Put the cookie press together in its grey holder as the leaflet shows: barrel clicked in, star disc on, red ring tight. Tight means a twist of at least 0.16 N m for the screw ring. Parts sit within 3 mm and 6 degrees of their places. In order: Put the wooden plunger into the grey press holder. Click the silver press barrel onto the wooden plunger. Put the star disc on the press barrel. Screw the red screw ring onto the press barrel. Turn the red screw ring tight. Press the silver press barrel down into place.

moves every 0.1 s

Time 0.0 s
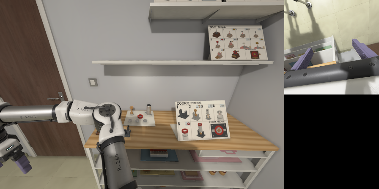C522 R381595308500600500400500508110e470549324

hold
B503501500
B511502500
B523504500
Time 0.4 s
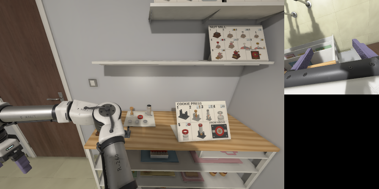C522 R381594308500600500400500508110e470549324

B534505500
B544507500
B552509500
B559510499
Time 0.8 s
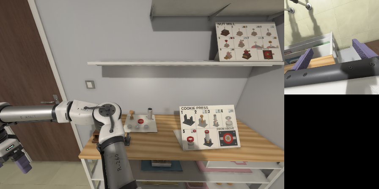C522 R381594308500600500400500508110e470549321

B564511499
B566511500
B566511500
B565511500
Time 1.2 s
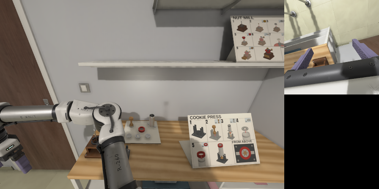C522 R381595308500600500400500508110e470549321

B561511500
B555510500
B548508500
B539506500
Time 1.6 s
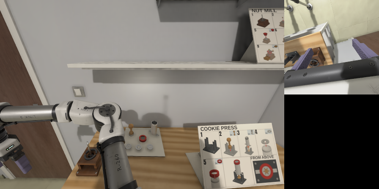C522 R381595308500600499400500508110e470549322

B529505499
B518503499
hold
hold
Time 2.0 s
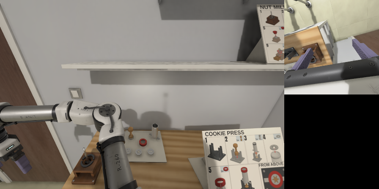C522 R381595308500600499400500508110e470549324

R502499500500500500496 B500500500
R509500508
R518502518500500500489
R529501526
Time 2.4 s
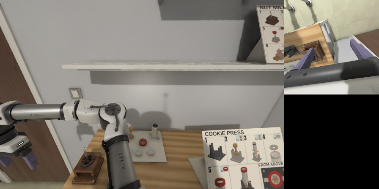C522 R386595313499600500400500508099e474549326

R537500530500499500492
R541501535
R542502537500500499493
R542501537
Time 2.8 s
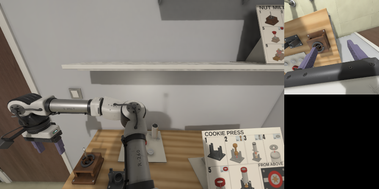C522 R404595328500600500400500507084e491550330

R542501536500499500494
R542502536500499500500
R542502536500499499495
R542501536
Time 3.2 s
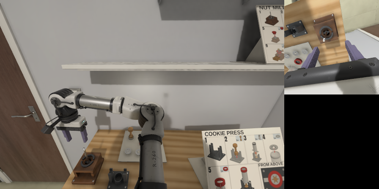C522 R422596343500600500400500505073e508553332

R542501537500500500497
R542502537
R542502536
R541501536501499499500
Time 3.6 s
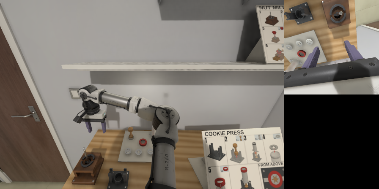C522 R440597359499600500400499505070e523556330

R542501536
R542502536
R542502536
R541503536500499500500
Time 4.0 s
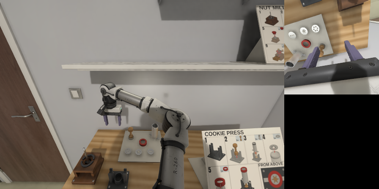C522 R457597374500600500400500505070e532558328

R541506536
R540513535
R537521532
R530532526500499499500
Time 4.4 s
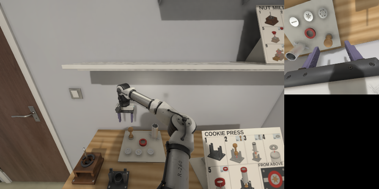C522 R474604388499600500400499504070e538563327

R522538519
R513536511
R506527505
R501514501
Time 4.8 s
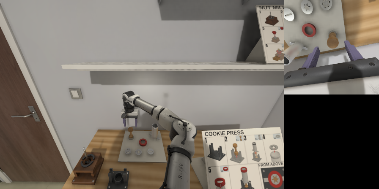C522 R479617392500600500400500503070e541570328

R500505500
hold
hold
R498511502
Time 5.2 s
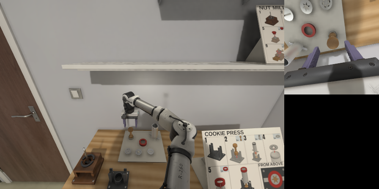C522 R479618393500600500400500503070e541570328

R497521504500500500460
R498525504500500500460
R499521502500500501460
R500512500
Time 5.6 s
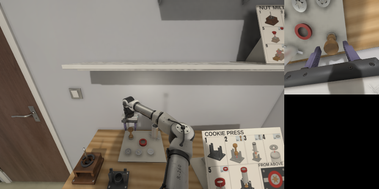C522 R478628394500600500400500503054e540575329

R500504500500500500460
R500500500500500500460
R500500500500500500490
R500500500500500500490
R500500500500500500490
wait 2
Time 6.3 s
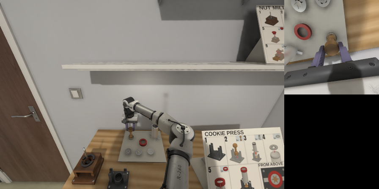C522 R478628394500600500400500503037e541576329

R500489498
R499477495
R498470482
R496471466
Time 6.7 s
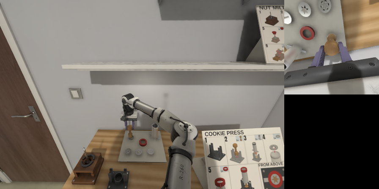C522 R477619388500600500400500503037e542572327

R495476455500499500500
R495482449
R495486447
R494487446
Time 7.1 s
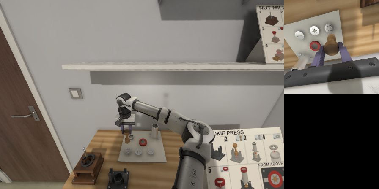C522 R475611367500600501400500502037e551566321

R494487446
R494487446
R494487447
R493488447
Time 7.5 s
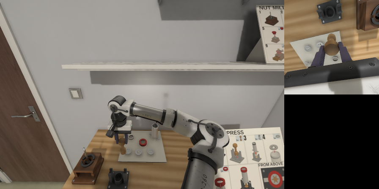C522 R472606345500600501400500502037e557562315

R493492447
R494498451
R496507464
R498513479
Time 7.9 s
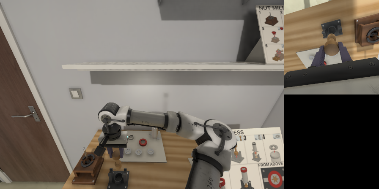C522 R470606327500600500400500502037e559560313

R499511491499499500500
hold
R500500499500500500500
hold
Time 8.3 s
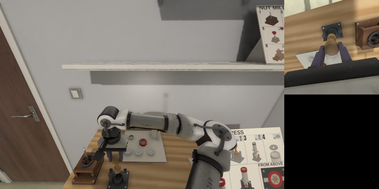C522 R470608325500600500400500501037e559561313

R500500500
R500502501
R499509501
R498518501
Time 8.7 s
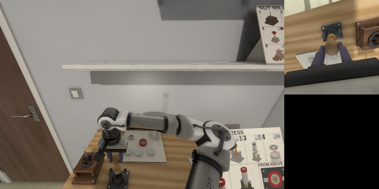C522 R470611326500600500400500501037e559561313

R498526501
R498530500
R498529500
R498525500
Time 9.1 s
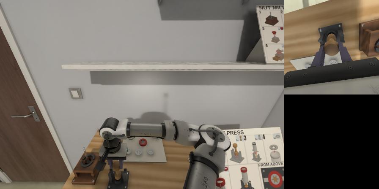C522 R469623326500600500400500501037e559567315

R500521500
R500516500
R500509500
hold
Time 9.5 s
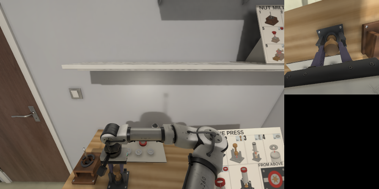C522 R469629326500600500400500501037e559570316

hold
R500500500500500500519
hold
hold
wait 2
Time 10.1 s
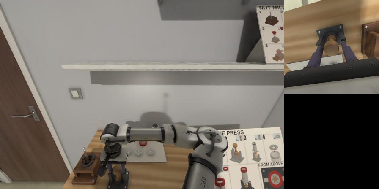C522 R469629326500600500400500501056e559570316

hold
hold
hold
R500489500
R502477502500501500516
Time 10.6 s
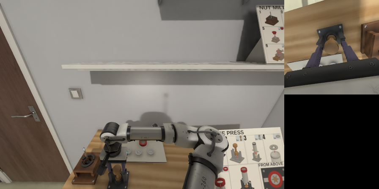C522 R469626326500600500400500502056e559569315

R510470512500502500500
R518471523500504500520
R526479534500505500500
R530487539500505500500
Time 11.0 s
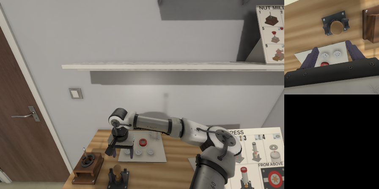C522 R478615337500600500400500507076e563565311

R533493542500504500500
R533496543500504500500
R533497543500504499500
R533496543501505499500
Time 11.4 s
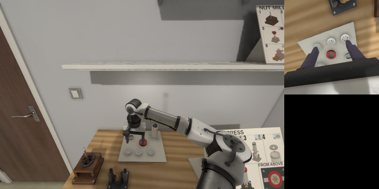C522 R491613355500600499401500513076e567567307

R533496542501505500500
R533497542500504500500
R533497543500504499500
R532496543501504499500
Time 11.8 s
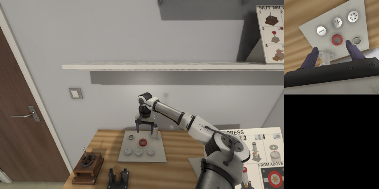C522 R506611373500600499402500520076e567568307

R532497542501504500500
R533498542501505500500
R531502541501505499500
R528507538501504499500
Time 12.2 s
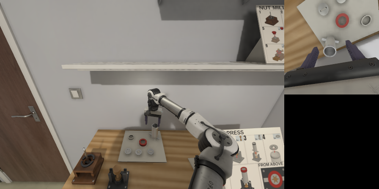C522 R519611391500600500404500527076e563568312

R520513528501503500500
R512515517501503500500
R504511507
R501504502
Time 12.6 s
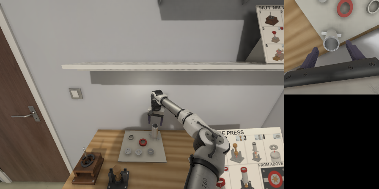C522 R524616397499600500404500530076e560571315

hold
hold
R499507500
R499515500
R500522500
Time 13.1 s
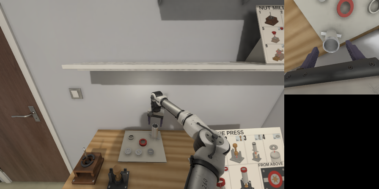C522 R524619397500600500404499530076e561572315

R501524500500500500460
R501521500500500500460
R500514500500500500460
R500507500
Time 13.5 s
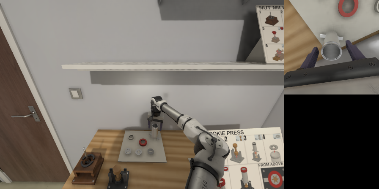C522 R524628397500600500405500530075e562576314

R500503500
R500501500500500500460
R500500500500500500460
R500500500500500500490
R500500500500500500490
R500500500500500500490
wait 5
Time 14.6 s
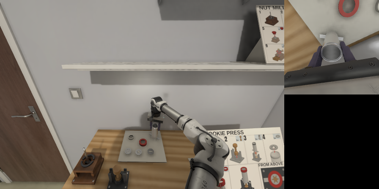C522 R524628397500600500405500530047e562577314

R498490498500499500500
R495479493500497500500
R487472483500493500500
R478472472500491500500
